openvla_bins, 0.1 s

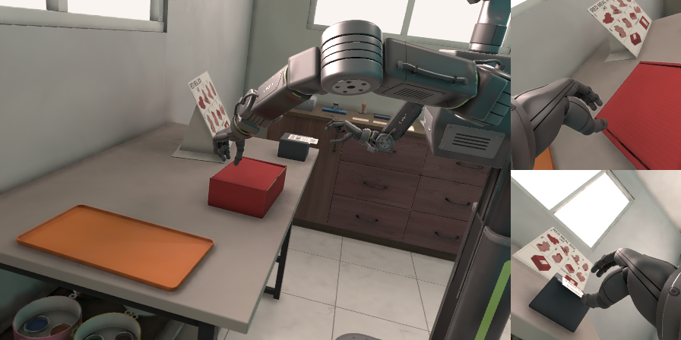R 290 -136 1513, -89 30 33, -38 -91 -19, 41, tips 13 13 104, 20 66 106, 5 66 105, -8 34 56, -18 33 50. L -63 -29 1017, -4 85 53, 73 39 -56, 24, tips 13 -22 104, 20 -58 106, 5 -58 105, -8 -34 56, -18 -33 50. Base. Camera 1261, 12 -93 -34

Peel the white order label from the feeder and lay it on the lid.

122 136 132 128 128 128 97 128 128 128 128 127 128 128 128 128 128 128 128 128 128 128 128 128 128 128 128 128 74 128 128 128 128 128 128 128 128 128 128 128 128 128 128 128 128 128 128
